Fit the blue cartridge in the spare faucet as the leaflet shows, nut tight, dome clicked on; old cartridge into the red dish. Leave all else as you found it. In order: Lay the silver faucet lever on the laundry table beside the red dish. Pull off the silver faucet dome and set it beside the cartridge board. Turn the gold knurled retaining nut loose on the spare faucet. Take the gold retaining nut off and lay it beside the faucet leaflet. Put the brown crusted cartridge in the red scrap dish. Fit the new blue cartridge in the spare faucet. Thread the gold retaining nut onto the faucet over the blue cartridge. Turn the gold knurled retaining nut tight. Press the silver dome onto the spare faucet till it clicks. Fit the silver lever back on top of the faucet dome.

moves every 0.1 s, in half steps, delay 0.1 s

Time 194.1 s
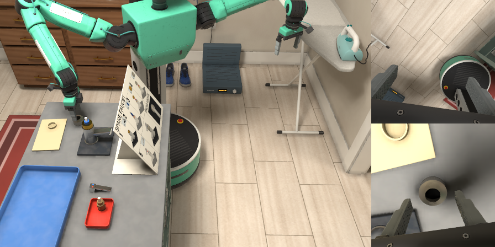C545 R372786548500600500499500600068e323678610 L623733611500600500414500449110e613694703

R496518500
R496536498503500499500
R496546498
R496546500
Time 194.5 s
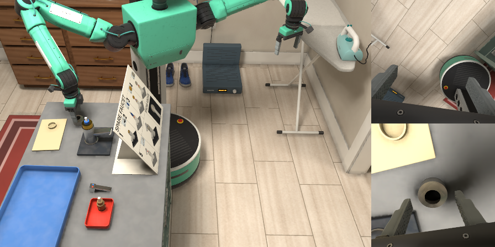C545 R372791548500600501499499600068e323680605 L623733611500600500414500449110e613694703

R497534501
R497522501
hold
hold
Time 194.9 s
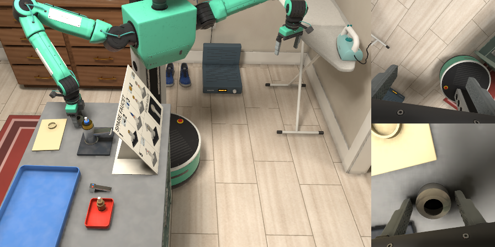C545 R372797548500600501500499600068e322682602 L623733611500600500414500449110e613694704

hold
R496504503500500500460
R496504503500500500460
R496504500500500500460
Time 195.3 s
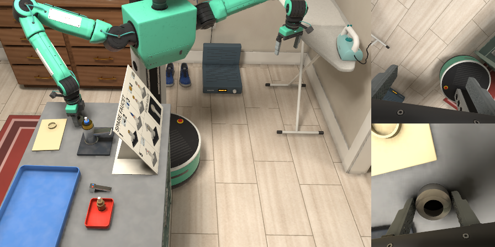C545 R372797548500600501500499600050e322682602 L623733611500600500414500449110e613694703

R496502500500500500490
R496502500500500500490
R497502501501500498490
hold
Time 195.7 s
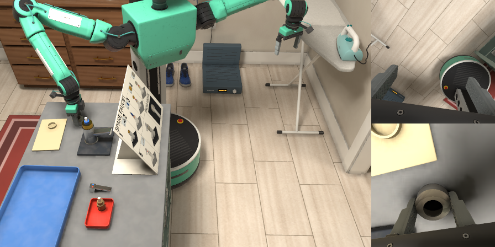C545 R372797548500600501500499600050e322682602 L623733611500600500414500449110e613694703

hold
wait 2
R495496502
R497482501
R500454496
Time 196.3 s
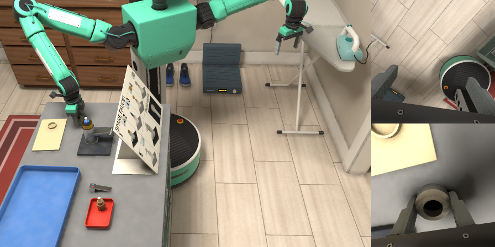C545 R372795548500600501500499600050e322681603 L623733611500600500414500449110e613694703

R506428487
R514410476500500500500
R522404464e497510492
R528406453
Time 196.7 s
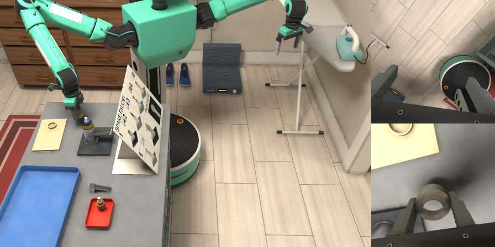C545 R375779544500600500500500600050e323678609 L623733611500600500414500449110e613694703

R532412444
R537418438
R543426432
R548438426
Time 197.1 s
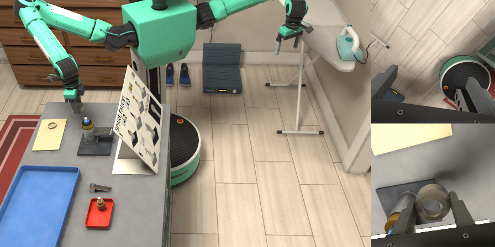C545 R383760532500600501500499600050e322682601 L623733611500600500414500449110e613694703

R550456422498500499500
R541488435
R527514455
R511518478
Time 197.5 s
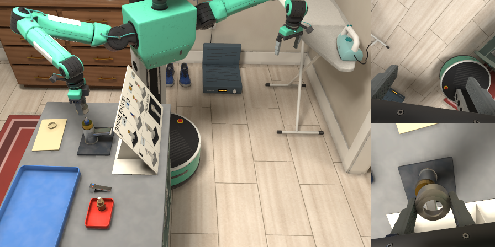C545 R393753517501600501500499600050e324690583 L623733611500600500414500449110e613695703

hold
R495504502
hold
hold
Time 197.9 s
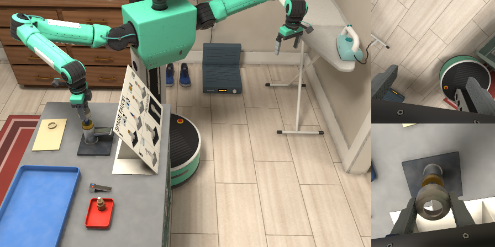C545 R395755515501600500500500600050e324691582 L623733611500600500414500449110e613695704

hold
hold
R495502502
hold
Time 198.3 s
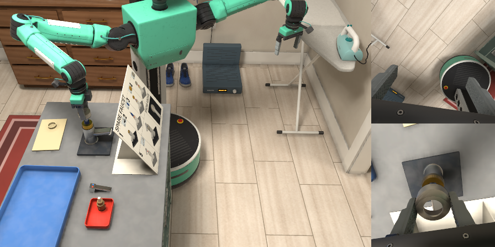C545 R395755515501600500500500600050e324691582 L623733611500600500414500449110e613695704

hold
hold
R495512502
R495520502
R494528504
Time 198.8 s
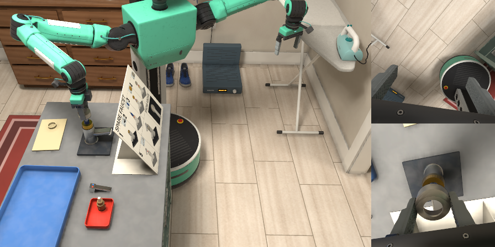C545 R395756515501600500500500600050e324691581 L623733611500600500414500449110e613695704

R494532504
R495534502
R495532502
R496528503
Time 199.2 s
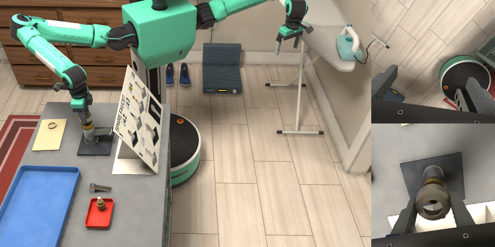C545 R395762515501600500500500600050e324692581 L623733611500600500414500449110e613695704

R496524503
R495522502
R495522502
R495522502
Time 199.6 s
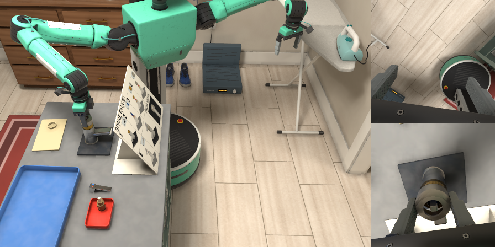C545 R395766515501600500500500600050e324692580 L623733611500600500414500449110e613695704

R495522502
R495520502
R495518502
R496516500
